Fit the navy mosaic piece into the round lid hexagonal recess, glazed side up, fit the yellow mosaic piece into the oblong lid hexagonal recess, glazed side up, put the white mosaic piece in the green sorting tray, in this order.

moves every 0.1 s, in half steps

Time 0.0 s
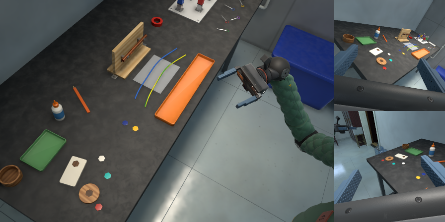C555 R574692407413511453451487586110e700783416 L465700256481507598596481520110e556782157

R502498500500500500497 L502496500
R492506501502500498500
R476516503503500494493
R454530505503502490500
R436542506504504483493
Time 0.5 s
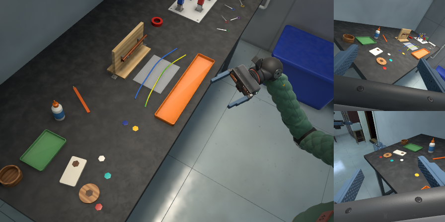C555 R566697408413517453451488587093e698782418 L465700256481507598596481520110e556782157

R424552505508504481500
R418554506510502479492e448478534
R414558506507502477500e437480530
R414558506507504477493e435480528
R414558508510504479500e430482524
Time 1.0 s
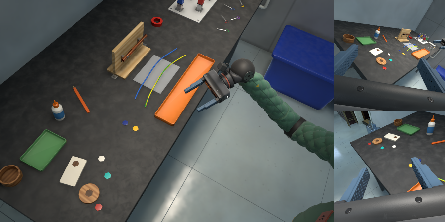C555 R546711409417535457451492587078e685776427 L465700256481507598596481520110e556782157

R412558508510504479492
R412558508509504477500 L504496500
R414558506509504477493
R412558508509504477500
R414558508507504477492e413488500
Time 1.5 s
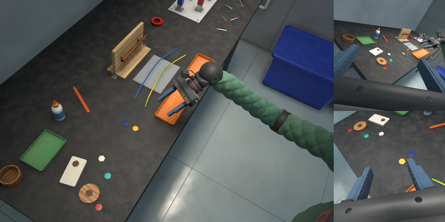C555 R522727412425555462452495588063e666771432 L465700256480507598596481521110e556782157

R414558508508504479500e411488494
R416556506510504479494e413484494
R416558508510504479500
R416560508509504477500
R424560507508504479500
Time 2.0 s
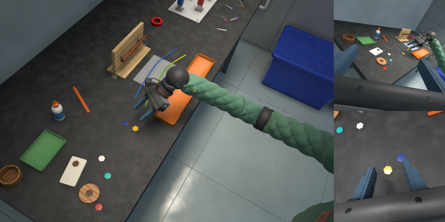C555 R497745414439573470454499589049e643766431 L465700256480507598596481521110e556782157

R434558506506504483500
R448550504505502487500
R462538504505502491500
R480522502503502494500
R494508503
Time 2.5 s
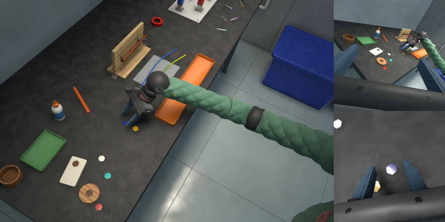C555 R486756415446580473456500590049e632763429 L465700256480507598596481521110e556782157

Re489504491
hold
hold
R502496500
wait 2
R504494500
hold
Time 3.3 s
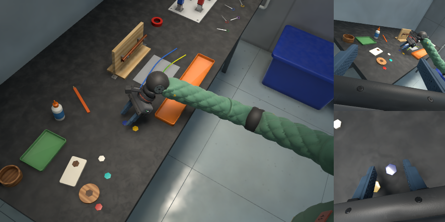C555 R486756415446580473456500590049e631764428 L465700256481507598596481520110e556782157

R504494500
hold
hold
R494512497500500500484
R485526494
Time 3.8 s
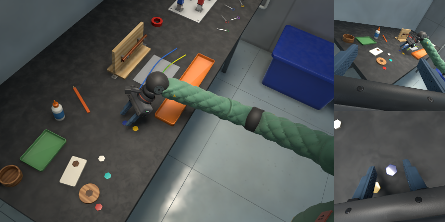C555 R485758415446580473456500590049e631764428 L465700256480507598596481520110e556782157

R487530493
R496524498
R502516500
R504510500
hold
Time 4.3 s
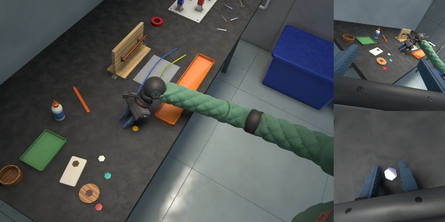C555 R483763414446579473456500590033e631766426 L465700256480507598596481520110e556782157

hold
R502504502500500500500
hold
R504502500
R502498500
R502494500
hold
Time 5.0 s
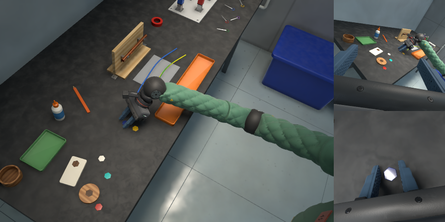C555 R483763414445579473456500590033e631766426 L465700256481507598596481520110e556782157

hold
hold
hold
R504496502500500500487
hold
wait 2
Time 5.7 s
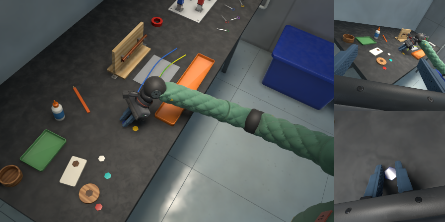C555 R483762414446580473456500590022e631765427 L465700256481507598596481520110e556782157

hold
R502496500500500500497
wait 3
R501474494
R498450482
R490448451e462494486
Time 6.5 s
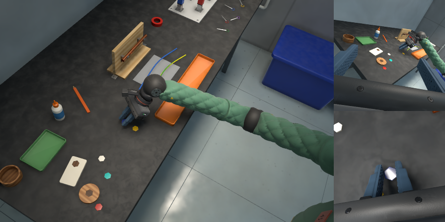C555 R483758412446580473456500590022e629764427 L465700256480507598596481521110e556782157

R482464420500498500500e455504473
R478484400e452510465
R476490396500498500500e453510461
R477496392500496502500e453512457
R477496392e452512455
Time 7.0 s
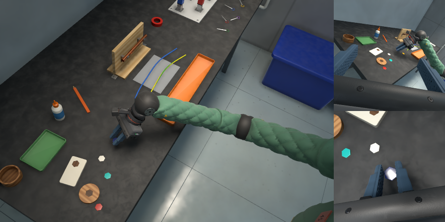C555 R476753384446580472454499589022e618766419 L465700256481507598596481520110e556782157

R477498390498498500500e450512452
R477496392498498500500e448508450
R477496390500496500500e448506448
R477498394e449506448
R478504400e453506447
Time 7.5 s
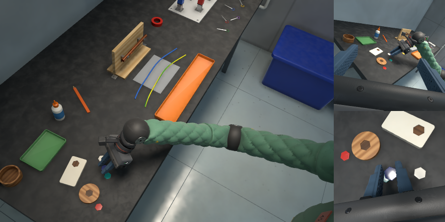C555 R469754356447580471452500588022e605768407 L465700256481507598596481520110e556782157

R481508410500498500500e460508450
R485508427 L504496502
R491506455
R497504476
R501500490
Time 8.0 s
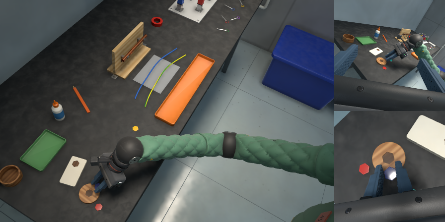C555 R465756342447580471451500587022e599770398 L465700256481507598596481520110e556782157

R502498498
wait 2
R502496500
R500496498
R487500491500498502500
R472504483
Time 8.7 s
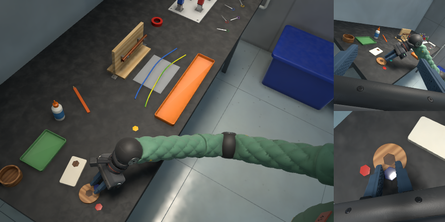C555 R464757341447580470451500587022e598770397 L465700256481507598596481520110e556782157

R470506481500498500500
R476506485
R487506491
R496506496
R500504500
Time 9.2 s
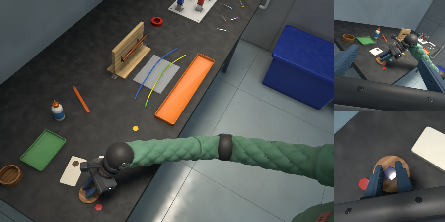C555 R458759338448580470450500587022e594768394 L465700256481507598596481520110e556782157

R502500500
hold
hold
R502498500
R502500500
R504502500
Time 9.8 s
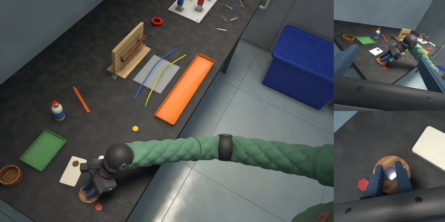C555 R457760337447580470450500587022e594768394 L465700256481507598596481520110e556782157

R504502500
R504500502
hold
R502498502
R500498500
hold
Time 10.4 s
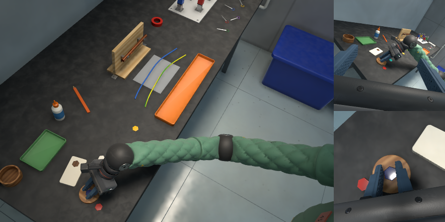C555 R458760338447580470450500587022e594769394 L465700256481507598596481520110e556782157

R502498498
hold
R504498500
hold
R502498502
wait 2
R502498500500500500511
R502496500
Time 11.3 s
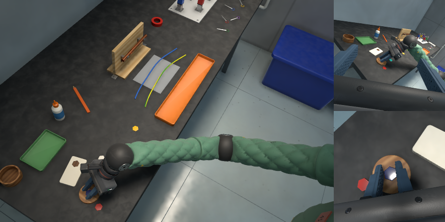C555 R458760337447580470450500587022e594769394 L465700256481507598596481520110e556782157

hold
hold
hold
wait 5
R507476509500498500503e494494497
R515458520500498500505
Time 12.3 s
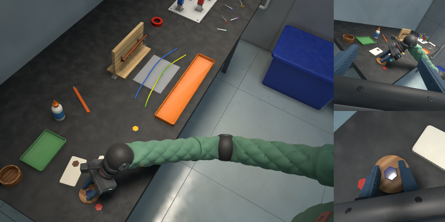C555 R458760337448580470450500587033e594768394 L465700256481507598596481520110e556782157

R526458545
R539474572500498500500
R547486589
R551494593498498500503e550506546
R551496591498498500500e551508542
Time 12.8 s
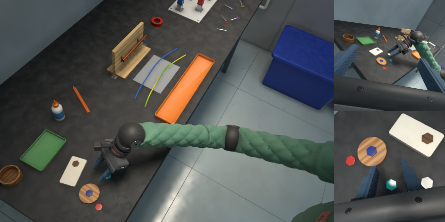C555 R468753356448579469448500586041e603767406 L465700256480507598596481521110e556782157

R551498591500496500500e554504544
R549496591
R549498593500498500504
R549498591500498500500
R551498593500496500500e553498538
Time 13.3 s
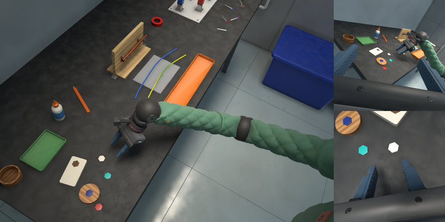C555 R481753380448579468446500584045e619767419 L465700256481507598596481520110e556782157

R551498593
R549502591
R544504583500498500500
R541510574500498500503
R533512557500498500500e532502512
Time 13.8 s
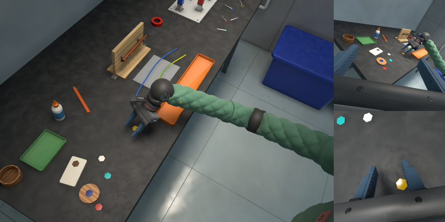C555 R493755403449579466445500583046e634765428 L465700256480507598596481521110e556782157

R525510541
R513504523
hold
hold
hold
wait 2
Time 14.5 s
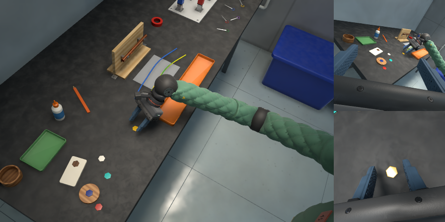C555 R496756408449579466444500583048e638766429 L465700256481507598596481520110e556782157

R500506498500492502488
R497514494500484502485
R497520494498486500500
R500518496500492500500
R502514500500496500500
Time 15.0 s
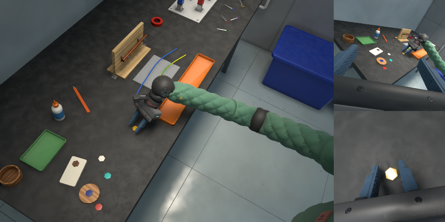C555 R495761407452579462437500578033e637766429 L465700256481507598596481520110e556782157

R504510500
R504506500
hold
hold
R502496502
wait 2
